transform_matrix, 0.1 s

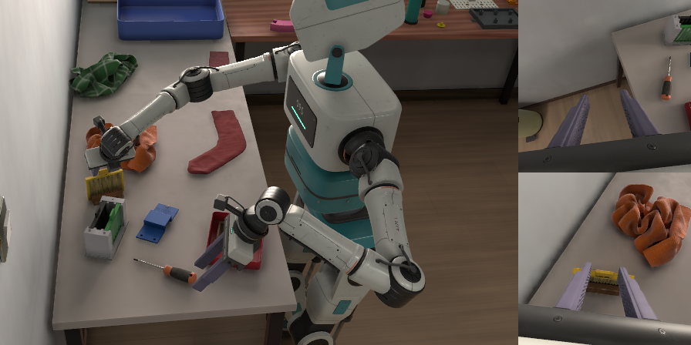R 628 -269 111, 11 -57 -81, -98 -18 0, 46. L 483 335 276, 52 -16 -84, -30 -95 0, 54. Base. Camera 732 1296 1403, -27 -72 -64, -95 30 7
right matrix: 0.150 -0.983 0.107 0.628 -0.799 -0.184 -0.572 -0.269 0.582 0.000 -0.813 0.111; gripper: 0.046
left matrix: 0.801 -0.298 0.519 0.483 -0.249 -0.955 -0.164 0.335 0.545 0.002 -0.839 0.276; gripper: 0.054
base: 0.000 0.000 0.000

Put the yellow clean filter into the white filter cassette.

right matrix: 0.150 -0.983 0.107 0.628 -0.800 -0.185 -0.571 -0.269 0.581 0.000 -0.814 0.111; gripper: 0.019
left matrix: 0.801 -0.298 0.519 0.483 -0.249 -0.955 -0.163 0.335 0.544 0.002 -0.839 0.276
